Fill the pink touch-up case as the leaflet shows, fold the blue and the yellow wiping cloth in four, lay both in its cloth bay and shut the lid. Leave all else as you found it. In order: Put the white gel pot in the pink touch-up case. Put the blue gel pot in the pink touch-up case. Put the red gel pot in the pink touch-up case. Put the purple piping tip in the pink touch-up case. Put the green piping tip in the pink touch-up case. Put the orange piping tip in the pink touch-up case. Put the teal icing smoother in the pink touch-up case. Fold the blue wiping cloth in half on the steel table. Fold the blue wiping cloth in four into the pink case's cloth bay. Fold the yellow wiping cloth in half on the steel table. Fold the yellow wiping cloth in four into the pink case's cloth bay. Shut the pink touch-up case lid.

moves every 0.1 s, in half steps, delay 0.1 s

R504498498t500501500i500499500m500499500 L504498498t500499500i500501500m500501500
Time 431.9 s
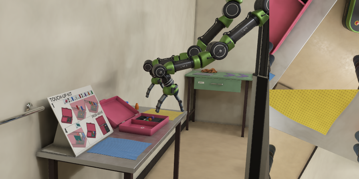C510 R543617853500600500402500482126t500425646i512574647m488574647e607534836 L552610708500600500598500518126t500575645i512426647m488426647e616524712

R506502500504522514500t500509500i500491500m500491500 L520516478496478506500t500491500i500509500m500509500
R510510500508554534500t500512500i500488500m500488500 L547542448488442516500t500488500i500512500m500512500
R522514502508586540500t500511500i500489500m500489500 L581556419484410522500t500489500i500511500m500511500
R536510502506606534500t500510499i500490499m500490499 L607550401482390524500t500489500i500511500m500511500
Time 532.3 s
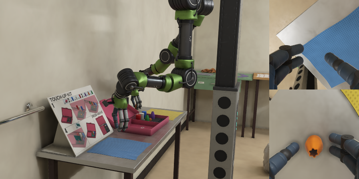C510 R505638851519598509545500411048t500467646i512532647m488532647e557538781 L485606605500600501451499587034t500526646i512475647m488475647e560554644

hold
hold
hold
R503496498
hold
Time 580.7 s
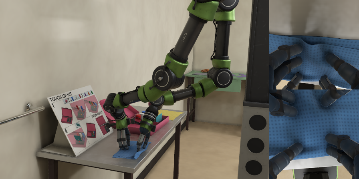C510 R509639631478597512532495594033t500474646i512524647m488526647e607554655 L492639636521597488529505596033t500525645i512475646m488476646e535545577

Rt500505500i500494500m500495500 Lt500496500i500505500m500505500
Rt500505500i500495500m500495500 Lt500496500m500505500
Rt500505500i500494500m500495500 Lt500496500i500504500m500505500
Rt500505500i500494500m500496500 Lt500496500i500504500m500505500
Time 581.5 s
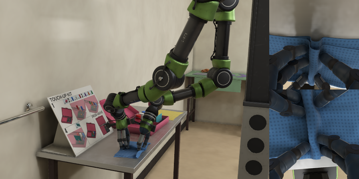C510 R509639631478597512532495594011t500485646i512511647m488516646e607554655 L492639636521597488529505596014t500516646i512482646m488487647e535545577

Rt500505500i500494500m500496501 Lt500495500i500504501m500505500
Rt500506500i500493500 Lt500495500i500504501m500505500
R503506501t500501500i500493499m500497501 Lt500495500i500504501m500505500
R503506501i500496498m500496500 Lt500495500i500504501m500506500
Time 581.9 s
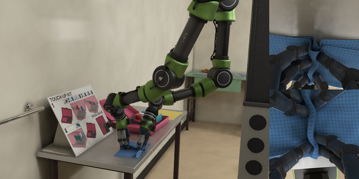C510 R509639631478597512532495595007t500487647i512510649m488513646e607554655 L492639636521597488529505596005t500511646i512487646m488491647e535545577

Rm500495500 Lt500494500i500504501m500506500
Lt500494499i500499500m500507499
Rt500502499i500496498m500501500 Lt500494497i500503499m500507497
Rt500512495i500489495m500495497 Lt500484492i500512496m500515493
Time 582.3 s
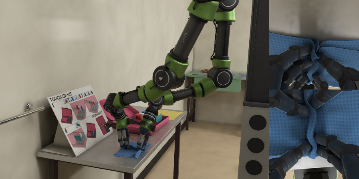C510 R509639631478597512532495595007t500486646i512510648m488510646e607554655 L492639636521597488529505596001t500509646i512488646m488493649e535545577

Rt500521489i500481491m500487494 Lt500476485i500519492m500522488
Rt500527485i500476488m500482492 Lt500473484i500520491m500524487
Rt500523487
Li500518492
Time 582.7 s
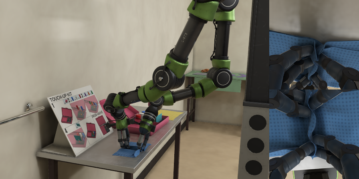C510 R509640631478597512532495594000t500492643i512506646m488507644e606554655 L493639636521597488529505596000t500507645i512491645m488494648e535546576

hold
R504490500 L502490499
R503466498 L502466499
R503440498 L502440499
R503420498 L502420499
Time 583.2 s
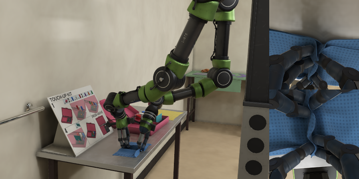C510 R509636631478597512532495594000t500492643i512506646m488507644e608554655 L493636636521597488529505596000t500507645i512492645m488494648e537547575

R503406498 L502404499
R503394498 L502392499
R503384498 L502382499
R502380499 L502378499
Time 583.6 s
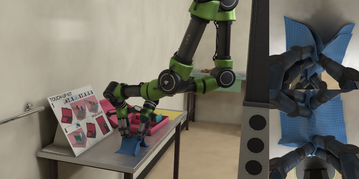C510 R509621631478597512532496595000t500492643i512506646m488506644e611554656 L493621636521597489529505596000t500507645i512492645m488494648e541549571

R502398499 L501394497
R502432499 L501428497
hold
hold
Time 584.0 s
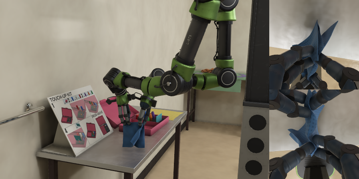C510 R509608631478597512532495595000t500492643i512506646m488506644e612554656 L493608636521597489529505596000t500507645i512492645m488494648e543549570

hold
hold
hold
hold
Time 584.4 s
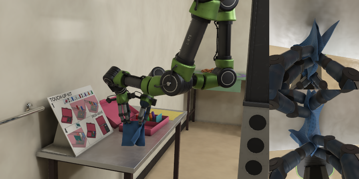C510 R509608631478597512532495595000t500492643i512506646m488506644e612554656 L493608636521597488529505596000t500507645i512492645m488494648e543549570

hold
B500498500
B502492499
B505481498
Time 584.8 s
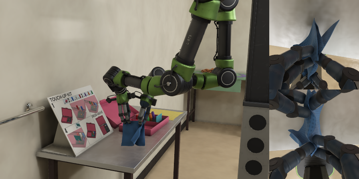C510 R509608631478597513532495594000t500492643i512506646m488506644e612554657 L493607636521597488529505596000t500507645i512492645m488494648e543549572

B508468496
B510457495
B512448494
B513442494
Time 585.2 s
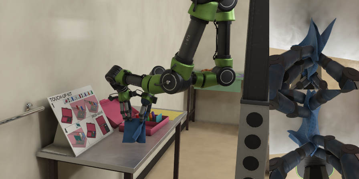C510 R512608650479597513534495594000t500492643i512506646m488506644e615554674 L496608655521597488530505595000t500507645i512492645m488494648e544549590

R505498501 B514438493
B514438493
B514441493
B513446494
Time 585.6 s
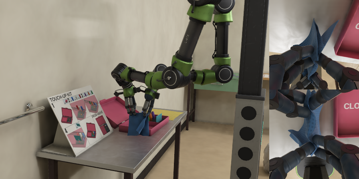C510 R517608678479597513536496593000t500493643i512506646m488506644e621554700 L501608684521597487532505595000t500507645i512492645m488494648e548549616

B511453495
B509462496
B506473497
L500498493 B503486498
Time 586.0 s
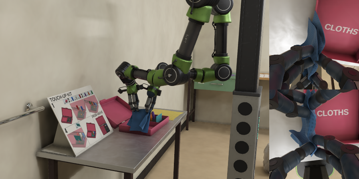C510 R520608697479597513537496593000t500493643i512506646m488506644e624554717 L504608703521597487533506594000t500507645i512492645m488494648e551549634

hold
hold
hold
hold
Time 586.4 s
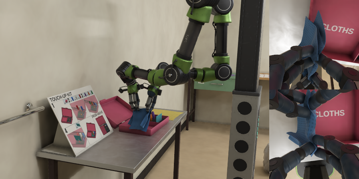C510 R520608696479597514537495593000t500493643i512506646m488506644e624554718 L504607702521597487533505594000t500507645i512492645m488494648e551549635

hold
hold
hold
hold
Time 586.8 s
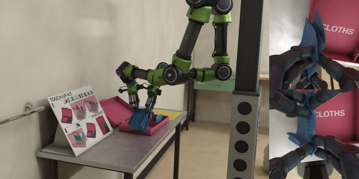C510 R521608698479597513537495593000t500493643i512506646m488506644e624554718 L504608703521597487534505594000t500507645i512492645m488494648e551549635

hold
hold
hold
hold
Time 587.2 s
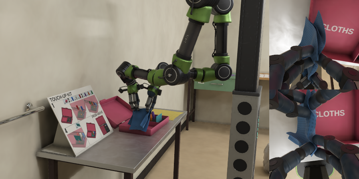C510 R521608697479597513537495593000t500493643i512506646m488506644e625554718 L504608703521597487534505594000t500507645i512492645m488494648e551549635

hold
R474482474494504502500 L472482475506504498500
R445470450487508506500 L444470451513508494500
R421470427483512507500 L418474430517512493500
